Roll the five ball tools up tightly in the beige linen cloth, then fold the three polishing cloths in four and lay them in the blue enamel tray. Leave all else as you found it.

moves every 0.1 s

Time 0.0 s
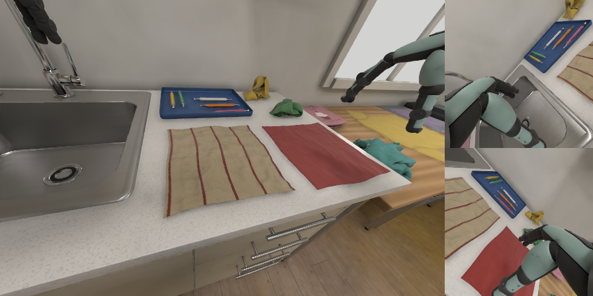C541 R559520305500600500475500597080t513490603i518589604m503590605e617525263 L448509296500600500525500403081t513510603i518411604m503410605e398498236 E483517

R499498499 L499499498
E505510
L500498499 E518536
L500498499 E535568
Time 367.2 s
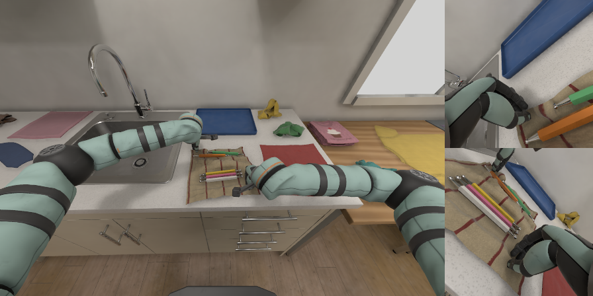C544 R520612322500600500497500600005t513531604i518549605m504549605e595572291 L469612369500600500525500403004t513469604i518453605m503452605e413562303 E500535

hold
R500499499t500498500
R500494499
R501488500
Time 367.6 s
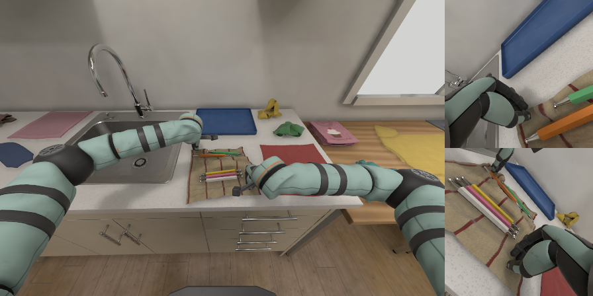C544 R520610322500600500497500600007t513530604i518549605m504549605e595571291 L469612369500600500525500403003t513468604i518453605m503452605e413562303 E500535

R501484500
R500483503i500501500m500501500
R498485515t500504499i500499500m500499500 Lt500501500
R496487527t500500501i500500501
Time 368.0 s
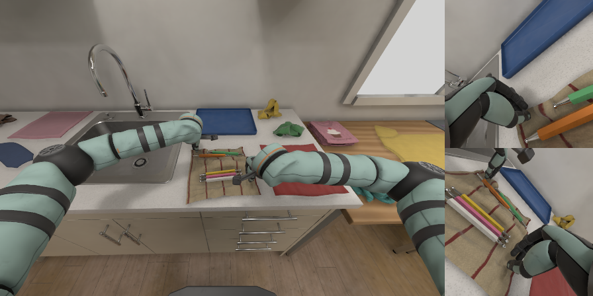C544 R520604327500600500497500600006t513531604i518549605m504549605e595567293 L469612369500600500525500403003t513468604i518453605m503452605e413562303 E500535

R495488532t500502500i500499500m500499500
R495487533t500499500
R495487533t500499500
R494489533t500499500 Lt499501500
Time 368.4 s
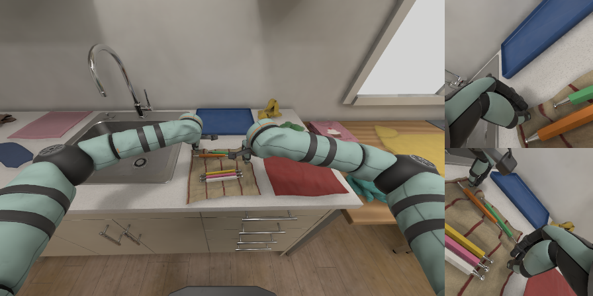C544 R517599342500600500497500600005t513530604i518548605m504549605e590565296 L469612369500600500525500403003t513469604i518453605m503452605e413562303 E500535

R493496532501502500500
R490503532501504500500m500499500
R489506532501505500500t500503499i500499500
R489506532501505500500t500501500 Lm501500500
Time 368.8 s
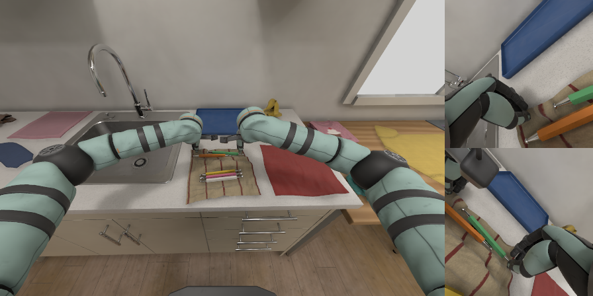C544 R514600357500600499503501600004t513531604i518548605m504548605e581565300 L469612369500600500525500403004t513469604i518453605m503452605e413562303 E500535

R489506532501504500500t500503500
R489507529501504500500t501507498i500496499m500498499
R493509517t500499500i500500501m499500500
R498511505i500501501 Li500499500
